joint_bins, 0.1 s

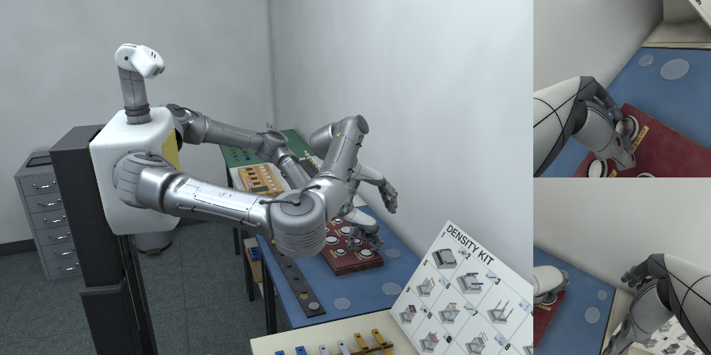R joints 72 50 -52 103 -125 87 -119, 647 -116 273, 0 0 -100, 100 0 0, 104, tips 9 -10 133, 25 112 135, 7 113 135, -11 113 131. L joints 61 33 -82 95 28 -60 75, 683 17 43, 1 -1 -100, -96 27 -1, 17, tips 16 -27 123, 18 -74 124, 7 -47 73, -11 -44 65. Torso joints 776. Base. Camera 335 -1167 851, 4 91 -40, 100 -7 -6

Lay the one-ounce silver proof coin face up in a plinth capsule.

128 128 128 128 128 128 128 255 128 128 128 128 128 128 128 128 128 128 128 128 128 128 128 128 128 128 128 42 128 128 128 128 128 128 128 128 129 128 129 130 128 128 128 128
